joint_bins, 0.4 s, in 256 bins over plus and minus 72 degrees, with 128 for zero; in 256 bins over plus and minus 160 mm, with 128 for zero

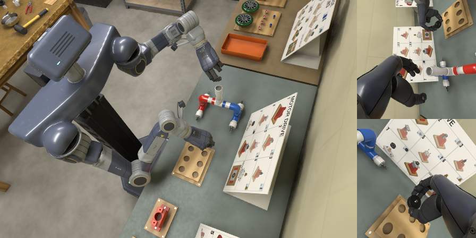R joints -16 40 -32 100 0 -103 34, 460 60 124, 1 0 -100, 97 23 1, 27, tips 15 26 124, 24 68 125, 5 68 125, -10 42 56, -22 41 51. L joints 81 75 -48 114 90 -90 -41, 422 328 280, 39 26 -88, -52 85 2, 51, tips 15 -14 125, 24 -80 125, 7 -80 126, -10 -40 66, -21 -39 60. Torso joints 558. Base. Camera 677 -275 1072, -34 37 -87, 89 43 -16

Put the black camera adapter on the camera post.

107 158 132 104 140 125 129 33 128 128 128 128 128 128 128 128 128 128 128 128 128 128 128 138 122 129 108 130 124 97 136 128 128 128 128 128 128 128 128 128 128 128 128 128 128 128 127 128 128 128
